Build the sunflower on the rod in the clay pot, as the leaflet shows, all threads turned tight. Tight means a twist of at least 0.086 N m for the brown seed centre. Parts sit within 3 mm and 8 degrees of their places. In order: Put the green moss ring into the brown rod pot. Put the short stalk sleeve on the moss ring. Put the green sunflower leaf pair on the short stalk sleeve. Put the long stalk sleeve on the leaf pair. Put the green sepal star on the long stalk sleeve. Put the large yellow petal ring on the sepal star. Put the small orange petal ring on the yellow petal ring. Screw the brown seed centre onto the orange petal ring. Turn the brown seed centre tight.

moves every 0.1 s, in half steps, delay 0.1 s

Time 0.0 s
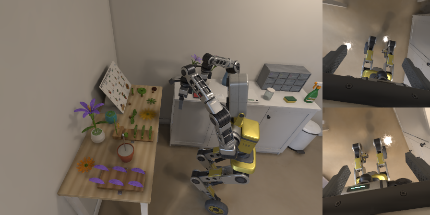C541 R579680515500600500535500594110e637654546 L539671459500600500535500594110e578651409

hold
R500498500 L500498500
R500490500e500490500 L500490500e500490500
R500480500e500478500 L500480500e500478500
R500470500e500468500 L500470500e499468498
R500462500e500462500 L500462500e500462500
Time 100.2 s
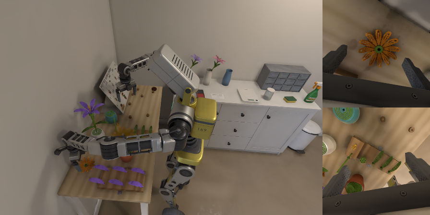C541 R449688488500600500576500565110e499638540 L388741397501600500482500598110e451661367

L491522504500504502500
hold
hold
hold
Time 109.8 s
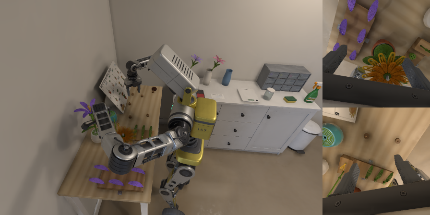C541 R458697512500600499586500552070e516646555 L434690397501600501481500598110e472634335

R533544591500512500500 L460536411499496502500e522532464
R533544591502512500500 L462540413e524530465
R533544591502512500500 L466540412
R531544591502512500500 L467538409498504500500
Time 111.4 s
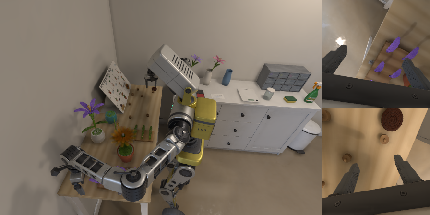C541 R486735590500600500593500536070e551662564 L416708351500600500484500599110e482648321

R523536570500492500500
R519528551500494500500
R512514532
hold
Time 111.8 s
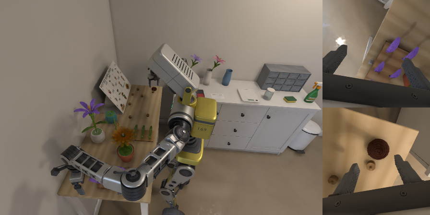C541 R492743605500600500591500541070e545663564 L416708351500600500484500599110e481648321

R500500502
hold
hold
R499512502
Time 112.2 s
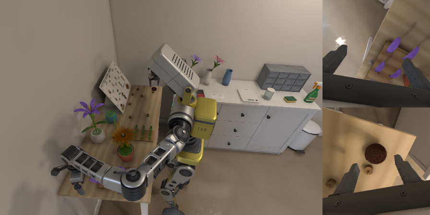C541 R492744607500600500591500542070e545664564 L416708351500600500484500599110e481648321

R499524504
R497532503
R497534503
R499530502
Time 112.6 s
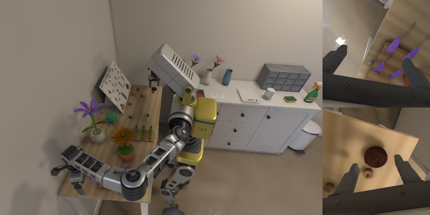C541 R492748607500600500591500541070e542665564 L416708351500600500484500599110e481648321

R500524502
R500514500
hold
hold
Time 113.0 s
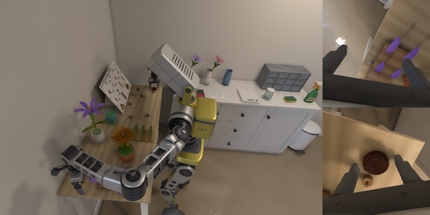C541 R492753608500600500591500541070e540668563 L416708351500600500484500599110e481648321

hold
R500500500500500500476
hold
hold
hold
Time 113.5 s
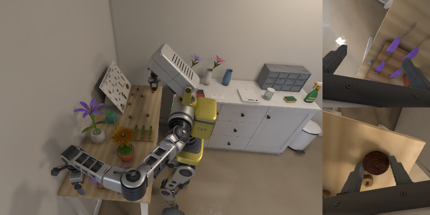C541 R492753607500600500591500541050e540668563 L416708351500600500484500599110e481648321

hold
hold
R500490500500498500500
R500472498500494500500
R498448490500486500500
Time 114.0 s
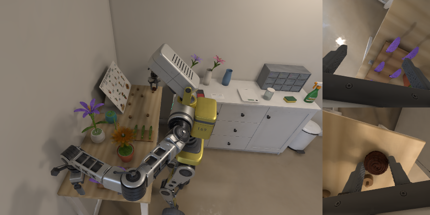C541 R492752607500600500591500542047e541666563 L416708351500600500484500599110e481648321

R496426476500474500500
R491420457500466500500
R489426439500464500500
R486436425500462500500
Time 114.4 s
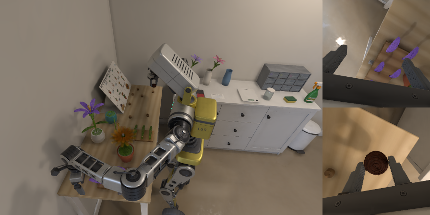C541 R491739602500600501582500557047e548662564 L416708351500600500484500599110e481648321

R485446413500462500500
R481454406498462499500
R480460400498462499500
R478466394498460499500
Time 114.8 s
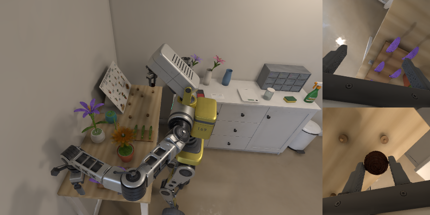C541 R487727585500600501563499577047e556660564 L416708351500600500484500599110e481648321

R480470392498462500500
R480470392500462500500
R480470392500462498500
R480472392498464499500e463486501 Le500500502
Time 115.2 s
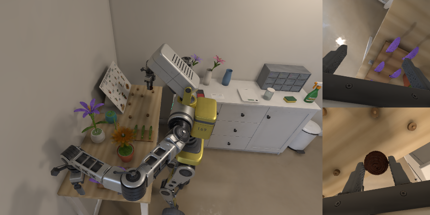C541 R483719562500600501539499592047e555659564 L416708351500600500484500599110e481648321

R480472392498464500500
R480470394498464500500
R482470391498464499500
R480472392500464498500
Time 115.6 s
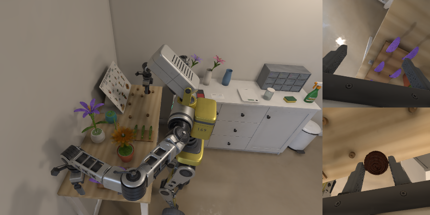C541 R479713539500600501512499599047e546656564 L416708351500600500484500599110e482648321

R480472392500464500500
R482472391498464500500e421468478
R482474391498466500500
R482474393498466500500
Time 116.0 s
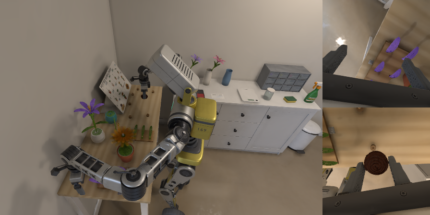C541 R474706513500600501482499598047e525649559 L416708351500600500484500599110e481648321

R482476391498466500500
R482478391500468500500
R482478391500468500500e412472437
R482478391498468500500e419472429
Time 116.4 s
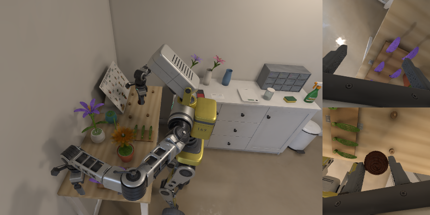C541 R470701489500600501459499591047e506644548 L416708351500600500484500599110e482648321

R481478389498468500500e424476424
R481480389498470500500e428482417
R483482389500470500500e435484411
R484482391500468500500e442488407
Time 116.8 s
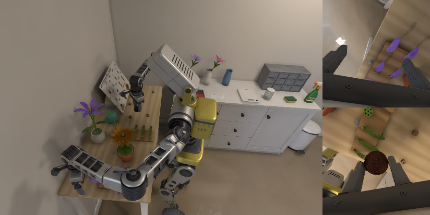C541 R467697468500600500441500581047e494640535 L416708351500600500484500599110e482648321

R484482391498468500500e452488407
R482482393498470500500
R483482395499470502500
R486484411499474502500
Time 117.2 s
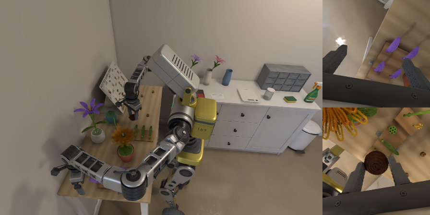C541 R463693445500600500424500565047e483638514 L416708351500600500484500599110e482648321

R490490434500482500500
R493494463500490500500
R496498484
hold
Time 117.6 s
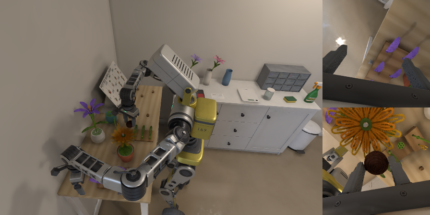C541 R461691430500600501415500553047e479638500 L416708351500600500484500599110e482648321

hold
hold
R492502485
R482502469
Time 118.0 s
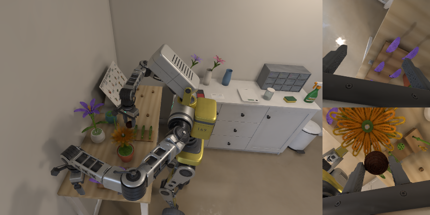C541 R461691430500600500415500553047e479638499 L416708351500600500484500599110e482648321

R475504455
R471504449
R472506451
R476506461
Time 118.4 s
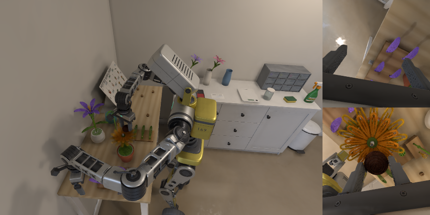C541 R456691421500600500415500553047e478639490 L416708351500600500484500599110e482648321

R486510477
R496514491
R500516498
R500516500
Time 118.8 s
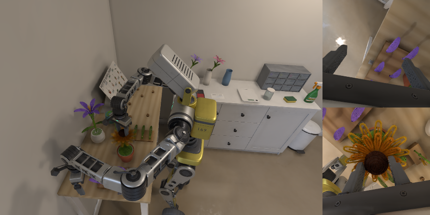C541 R452694416500600500415500553047e478641483 L416708351500600500484500599110e482648321

R500512500
hold
hold
R500504502500542500500
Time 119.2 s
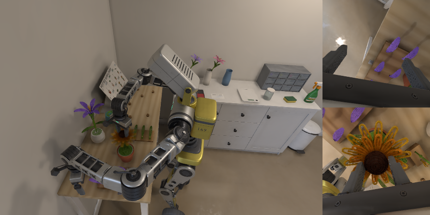C541 R452695415500600500415500553047e478642483 L416708351500600500484500599110e482648321

R500504502500586500500
R500504502500606500500e506480499
R500504502500610500500
R500504502500610500500
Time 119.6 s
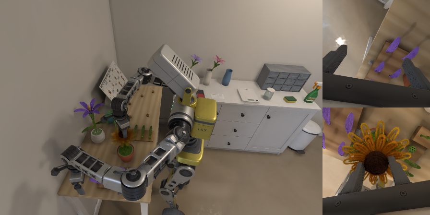C541 R452695415499600500450500587047e478640483 L416708351500600500484500599110e482648321

R500504502500608500500 L500500500
R500504502500608498500
R502504501500608498500
R502504500500610500500
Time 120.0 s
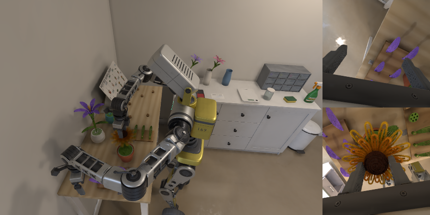C541 R452695416499600500527500596047e479636482 L416708351500600500484500599110e482648321

R502504500500610500500
R502504500500608498500e509478494
R502504500500608498500
R502504500500608500500
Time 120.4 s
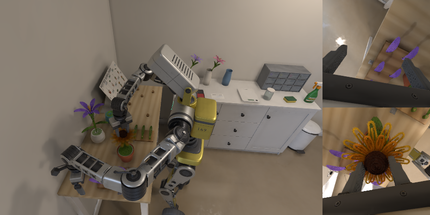C541 R452696416500600500588500548047e481633482 L416708351500600500484500599110e482648321

R500504500500608500500
R500504500500608500500
R500504500500610500500
R500504500500610498500
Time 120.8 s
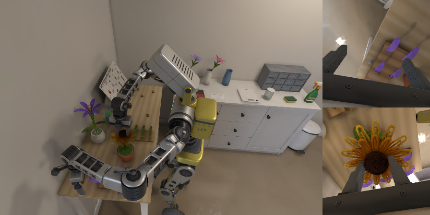C541 R452696416500600500596500472047e483629480 L416708351500600500484500599110e482648321

R500504500500608498500e515476484
R500504500500608500500
R500504500500608500500
R500504500500610500500
